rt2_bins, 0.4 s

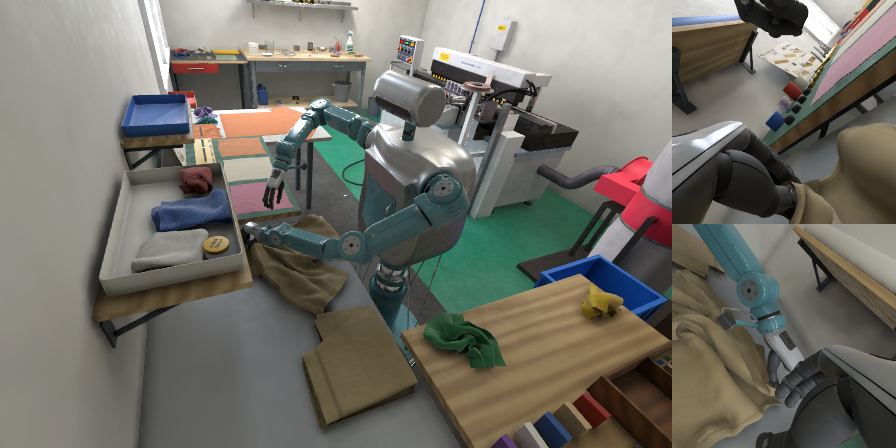R 453 -260 143, 10 10 -99, 70 70 14, 40, tips 15 19 124, 21 74 125, 4 74 125. L 583 -179 37, 32 -33 -89, -50 74 -45, 0, tips 15 -40 125, 21 -52 126, 6 -48 126. Base. Camera 683 816 860, -35 -73 -59, -92 38 7

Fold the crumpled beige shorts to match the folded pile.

0 128 128 128 128 128 128 147 128 128 128 128 128 128 128 128 128 127 124 124 128 128 124 255 128 128 128 128 128 128 128 128 128 128 128 128
